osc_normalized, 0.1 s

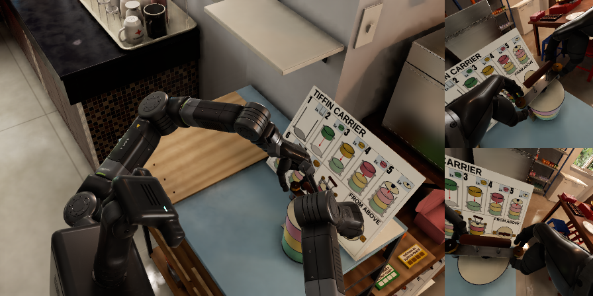R 612 -63 198, 5 28 -96, 98 -20 -1, 30, tips 15 24 124, 24 68 125, 6 71 125, -10 42 57, -22 42 52. L 591 78 196, -6 -28 -96, -98 21 0, 31, tips 17 -24 125, 24 -69 126, 5 -70 125, -10 -41 58, -21 -40 52. Base. Camera 111 -484 1088, 30 62 -73, 90 -43 1

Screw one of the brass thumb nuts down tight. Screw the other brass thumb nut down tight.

[0.000, 0.000, 0.000, 0.001, 0.001, 0.291, 0.32, 0.000, 0.000, 0.000, 0.000, 0.000, 0.000, 0.000, -0.007, -0.003, 0.000, 0.000, 0.000, 0.003, -0.001, 0.007, 0.001, -0.002, -0.001, 0.000, 0.001, 0.291, 0.32, 0.000, 0.000, 0.000, -0.006, -0.005, 0.000, 0.000, 0.000, 0.000, 0.000, 0.000, 0.000, 0.000, 0.000, 0.000, 0.000, 0.000, 0.000]
